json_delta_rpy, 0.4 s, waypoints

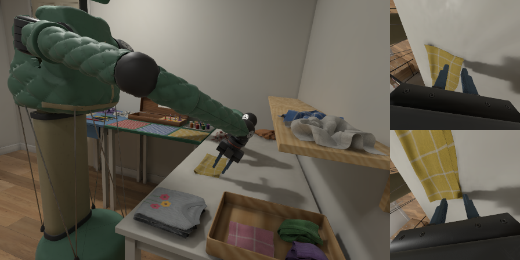R 790 10 821, -40 -6 -92, 92 -3 -40, 37. L 791 228 823, -39 -34 -85, 92 -7 -39, 30. Base. Camera 931 -849 1213, -29 92 -25, 94 32 8

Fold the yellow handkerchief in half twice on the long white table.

{"right": {"position": {"x": -7.6, "y": 2.8, "z": 25.5}, "rotation": {"roll": 1.8, "pitch": -8.1, "yaw": 0.1}, "grip": 0.48}, "left": {"position": {"x": -3.9, "y": 11.2, "z": 25.1}, "rotation": {"roll": 0.0, "pitch": -8.3, "yaw": -3.4}, "grip": 0.34}, "base": {"forward": 0.1, "left": 0.0, "turn_left": 0.0}}
